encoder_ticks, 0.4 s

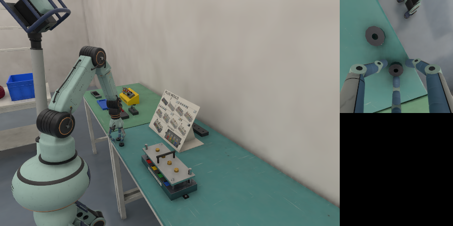R joints -39 36 117 -13 21 -69, 314 276 17, 0 0 -100, -49 87 0, 46, tips 0 -31 146, 27 16 146, -27 15 147. Torso joints 280. Base. Camera -20 -1075 765, 44 81 -39, 88 -48 -2
1607,2461,3380,1905,2291,1260,46,0,-31,146,27,16,146,-27,15,147,280,0,0,2048

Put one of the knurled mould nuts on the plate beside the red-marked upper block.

1607,2461,3380,1905,2291,1260,15,0,-19,145,14,9,144,-13,8,143,280,0,0,2048
